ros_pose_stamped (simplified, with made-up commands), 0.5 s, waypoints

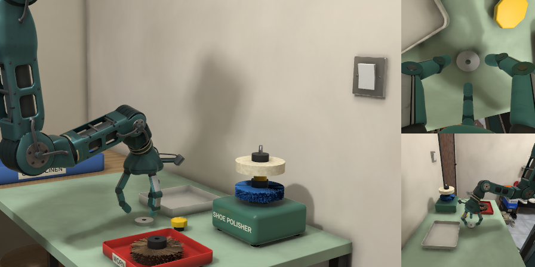R 343 235 46, 1 1 -100, -49 -87 -1, 63, tips 0 -40 153, 35 20 152, -34 20 152. Base. Camera 305 -1165 479, 13 98 -17, 99 -13 1
pose: {position: {x: 0.3434, y: 0.2348, z: 0.0455}, orientation: {x: -0.967, y: 0.253, z: -0.003, w: 0.004}}
gripper: {position: 0.0630}
thumb: {thumb_x: 0.0000, thumb_y: -0.0397, thumb_z: 0.1525}
index: {index_x: 0.0347, index_y: 0.0201, index_z: 0.1521}
middle: {middle_x: -0.0343, middle_y: 0.0198, middle_z: 0.1523}
base: {forward: 0.0000, left: 0.0000, turn_left: 0.000}

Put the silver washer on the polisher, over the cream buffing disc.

pose: {position: {x: 0.3436, y: 0.2344, z: 0.0372}, orientation: {x: -0.967, y: 0.253, z: -0.003, w: 0.004}}
thumb: {thumb_x: 0.0000, thumb_y: -0.0395, thumb_z: 0.1525}
index: {index_x: 0.0348, index_y: 0.0203, index_z: 0.1521}
middle: {middle_x: -0.0348, middle_y: 0.0203, middle_z: 0.1522}
base: {forward: -0.0002, left: 0.0000, turn_left: 0.000}
